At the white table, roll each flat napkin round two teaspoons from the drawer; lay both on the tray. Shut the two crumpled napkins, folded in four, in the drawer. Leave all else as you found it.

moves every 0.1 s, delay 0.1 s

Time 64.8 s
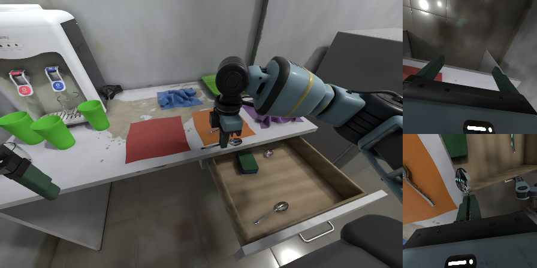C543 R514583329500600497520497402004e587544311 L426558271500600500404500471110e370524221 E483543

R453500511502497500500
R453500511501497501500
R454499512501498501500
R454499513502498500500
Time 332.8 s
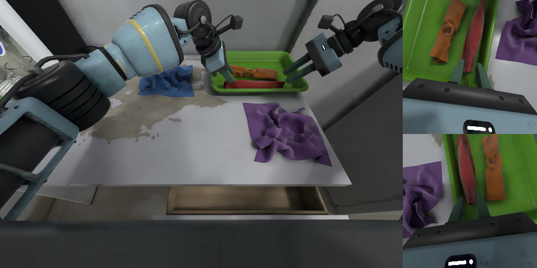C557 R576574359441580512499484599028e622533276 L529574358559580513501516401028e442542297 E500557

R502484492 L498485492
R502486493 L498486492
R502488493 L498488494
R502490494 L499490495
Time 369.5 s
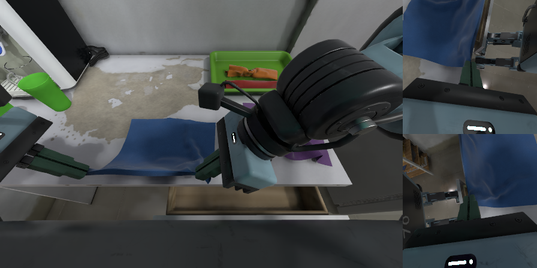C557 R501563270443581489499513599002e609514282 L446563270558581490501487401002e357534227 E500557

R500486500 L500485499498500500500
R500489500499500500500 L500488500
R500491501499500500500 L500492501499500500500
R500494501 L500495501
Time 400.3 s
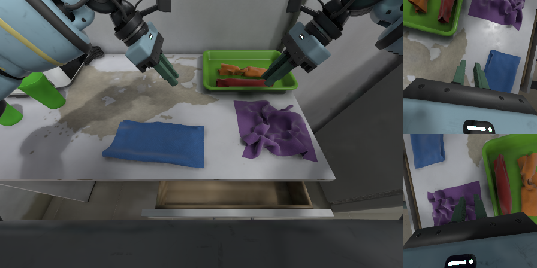C557 R548563337450587500499500600020e623526275 L484563336550587500500500400020e403539287 E500557

B486466500
B486466500
B487468501
B488471501
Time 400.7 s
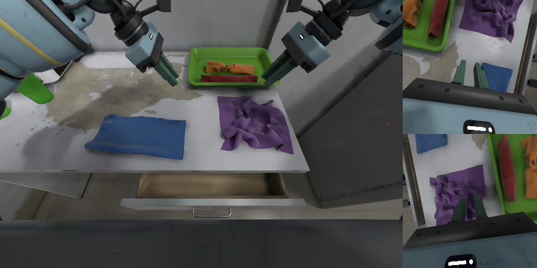C557 R547563337450587500499500600020e622526275 L484563336550587500500500400020e402539287 E500557

B489474500
B491478500
B494484501
B496490501
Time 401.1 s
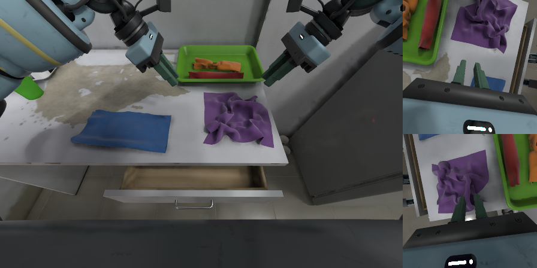C557 R547563337450587500499500600020e621526276 L484563336550587500500500400020e401539288 E500557

hold
hold
hold
hold
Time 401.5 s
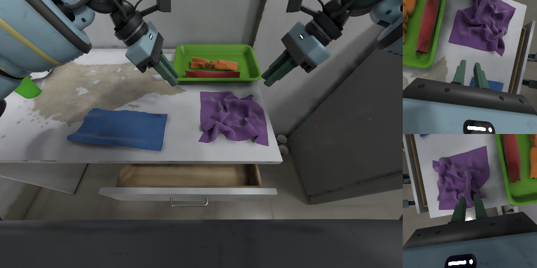C557 R548563337450587500499500600020e621526276 L484563336550587500500500400020e401539288 E500557

hold
R501501501500500500503 L501500501500500500503
R501502502 L503501502
R501503503500500501500 L505503504
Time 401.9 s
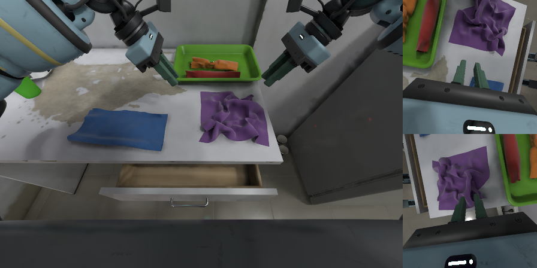C557 R548563337450587500499500600023e621526276 L485563337550587500500500400023e402539288 E500557

R502504505 L507504505
R504506506500500501500 L509505506500500499500
R504507507500500502500 L510505508
R504508508 L510505509
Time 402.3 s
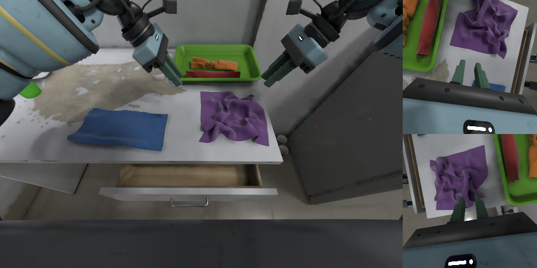C557 R549565339449586500499500600023e621528276 L488565339551586500501500400023e405540290 E500557

R504508508500500502500 L512506509500500499500
R504508509500500502500 L512507509
R504509509500500502500 L512506509
R505508508500501502500 L512506509500500499500
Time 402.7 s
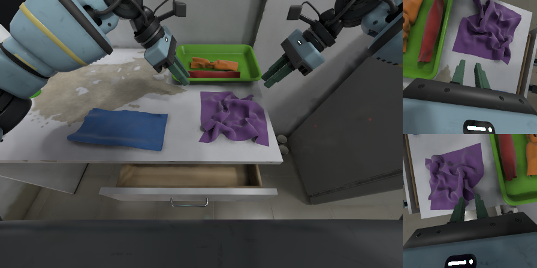C557 R551569343446584500499500600023e620531278 L493567343552586500500500400023e411541292 E500557

R505508508500501502500 L512506509
R504508509500500502500 L512506509501500499500
R504508509 L512506509501500499500
R503509506500500501500 L511506509
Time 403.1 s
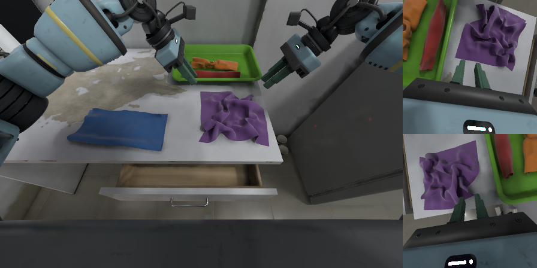C557 R553572347443582500500500600023e618533279 L499570347553585500500500400023e417542294 E500557

R501511503 L511506510500500499500
R499512502 L512506510
R497513501 L512506509
R497513500 L510507508500500499500
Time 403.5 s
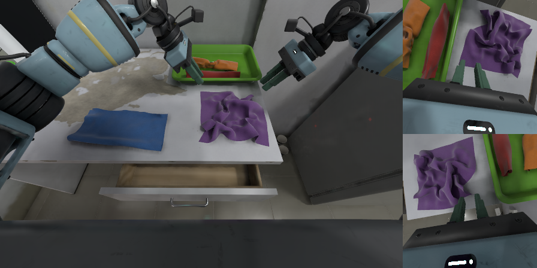C557 R553577348443582500500500600023e618536279 L504573351554584500500500400023e424542296 E500557

R497512499 L509509507
R495511500 L507512505501500498500
R493510500 L505514504501500498500
R491509500 L503515503500500498500
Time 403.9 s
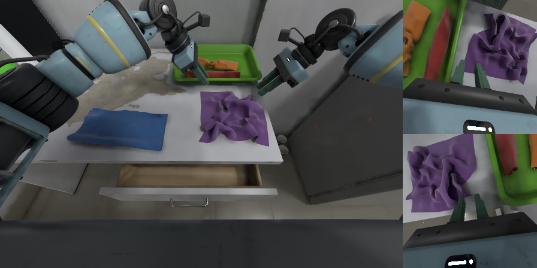C557 R551583348443582500500500600023e617538280 L507577354556583500500500400023e427545296 E500557

R490508500 L503514502
R490507500 L502515501500500499500
R490506500 L501514500
R492506500 L500512500
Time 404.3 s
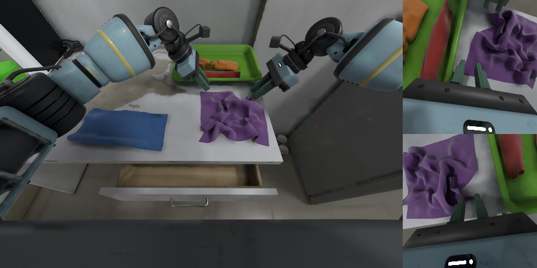C557 R547586348443582500500500600023e615540281 L509584355557582500500500400023e428549296 E500557

R494505500 L500510500
R496504500 L500508500
R497502500e500498499 L500505500
Re500497500
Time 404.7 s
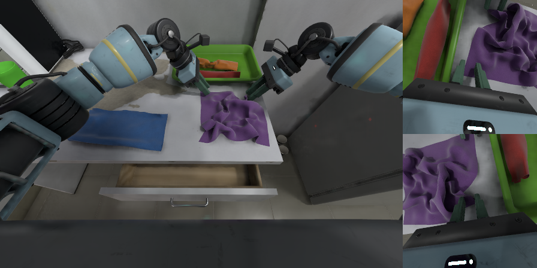C557 R544588348443582500500500600023e614540282 L509588355557582500500500400023e428551295 E500557

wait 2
R500500500
hold
R500501500 L500501500
R500502500 L500502500
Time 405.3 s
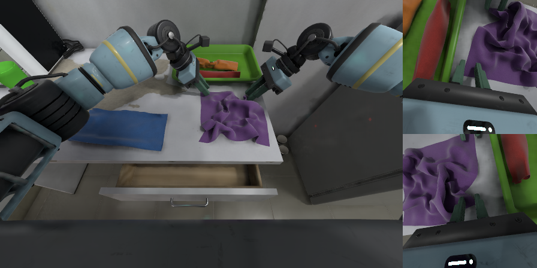C557 R544588348443582500500500600023e614540282 L509588355557582500500500400023e428551295 E500557

R500502500 L500502500
R500502500 L500502500
R500502500 L500502500
R500502500500500501497 L500502500
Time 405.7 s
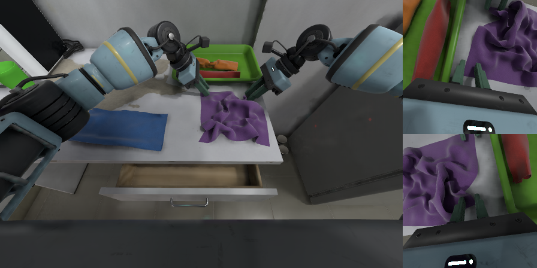C557 R544589348443582500500500600023e614540282 L509589355557582500500500400023e428551295 E500557

R500503500 L500503500
hold
L498503500
L497503499
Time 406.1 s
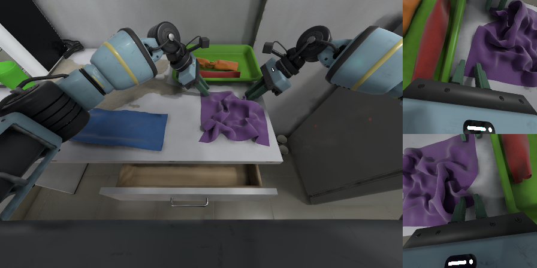C557 R544589348442581500500500600020e614541282 L509589355558582500500500400023e428551295 E500557

L494503499
R500502500500500499503 L492503499
L490503498
L488503498
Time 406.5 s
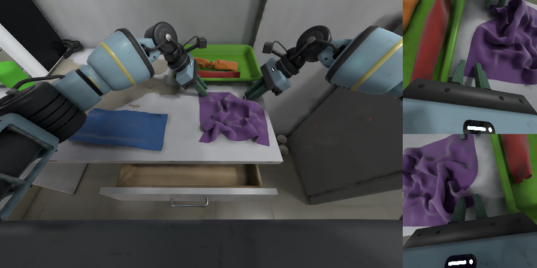C557 R544589348442582500500500600023e614540282 L506589354558582500500500400023e425552295 E500557

R500503500 L486503498
L485502498
L486502498
R500502500 L486503498
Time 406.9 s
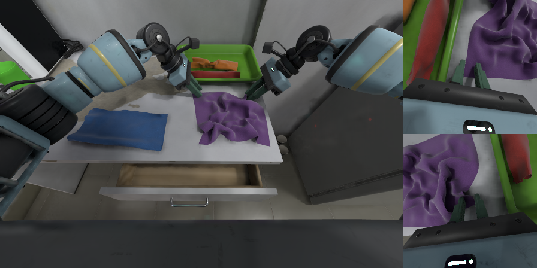C557 R544589348442582500500500600023e614540282 L500589354558582500500500400023e420552293 E500557

L486502497
L487502497
L490502498
R500503500 L491503499
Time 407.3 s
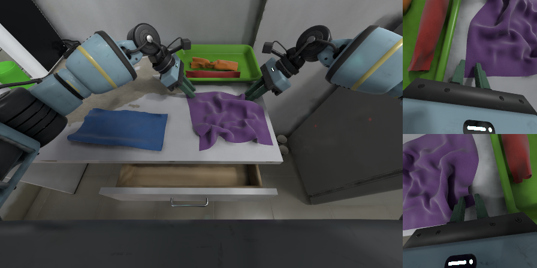C557 R544589348442582500500500600023e614540282 L495589352558582500500500400023e415553292 E500557

L493502499
L495503499
hold
hold
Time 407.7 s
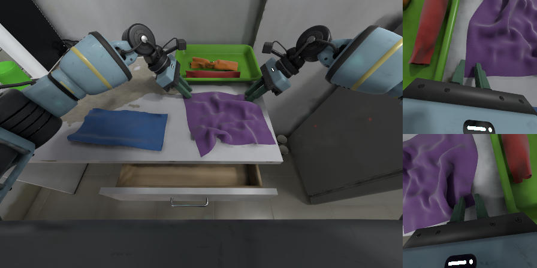C557 R544589348442582500500500600023e614540282 L492589352558582500500500400023e413553291 E500557

hold
hold
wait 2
R500503500500500500497 L499503499500500500497
R500503499
